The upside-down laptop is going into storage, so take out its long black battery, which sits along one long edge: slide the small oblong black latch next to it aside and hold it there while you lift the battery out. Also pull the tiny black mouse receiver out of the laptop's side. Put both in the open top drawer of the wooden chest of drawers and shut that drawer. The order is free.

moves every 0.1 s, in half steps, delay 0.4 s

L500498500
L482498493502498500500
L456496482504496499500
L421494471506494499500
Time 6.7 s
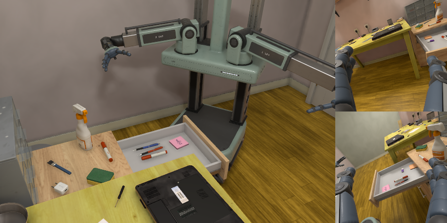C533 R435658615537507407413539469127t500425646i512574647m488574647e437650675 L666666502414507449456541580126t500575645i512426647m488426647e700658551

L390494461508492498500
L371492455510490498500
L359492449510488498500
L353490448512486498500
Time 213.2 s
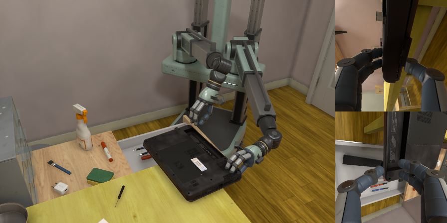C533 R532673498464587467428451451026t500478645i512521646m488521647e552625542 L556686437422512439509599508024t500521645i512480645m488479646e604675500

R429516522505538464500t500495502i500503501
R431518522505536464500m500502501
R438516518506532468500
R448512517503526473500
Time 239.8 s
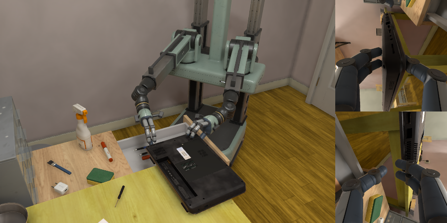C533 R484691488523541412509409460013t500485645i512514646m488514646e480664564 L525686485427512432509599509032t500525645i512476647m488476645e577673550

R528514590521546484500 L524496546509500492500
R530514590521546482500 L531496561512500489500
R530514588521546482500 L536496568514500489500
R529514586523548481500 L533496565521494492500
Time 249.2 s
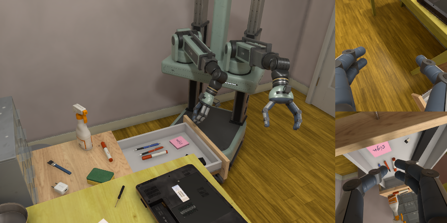C533 R540713560451581467533482407012t500485645i512514647m488514647e561661603 L608660472491564424401499511089t500554646i512447647m488447647e612626543

R522572510
R516562507
R509540504
R505520503
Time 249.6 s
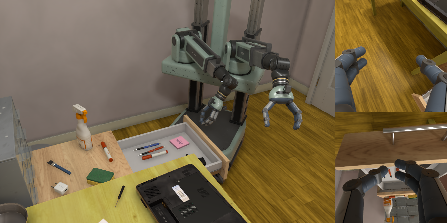C533 R549721565447581474541498409012t500485645i512514647m488514647e572669603 L608660472491564424401499511089t500554646i512447647m488447647e612626543

hold
hold
hold
R489498496
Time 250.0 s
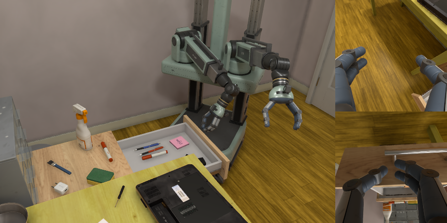C533 R553733567446581475542500409012t500485645i512514647m488514647e575677603 L608660472491564424401499511089t500554646i512447647m488447647e612626543

R480498490
R464498485
R451498477498502500500
R433500471496504501500
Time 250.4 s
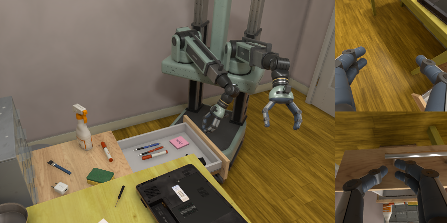C533 R554734567447581475542500409012t500485645i512514647m488514647e575678604 L608660472491564424401499511089t500554646i512447647m488447647e612626543

R419500461492506502500
R399500453491510504500
R390500449489512504500
R383502446487512505500
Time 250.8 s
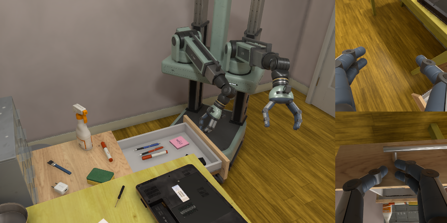C533 R548734564447581475542499409012t500485645i512514647m488513646e571678602 L608660472491564424401499511089t500554646i512447647m488447647e612626543

R379502445484512503500
R379502445484512503500
R379502445484512503500m500501500
R381502444485512505500
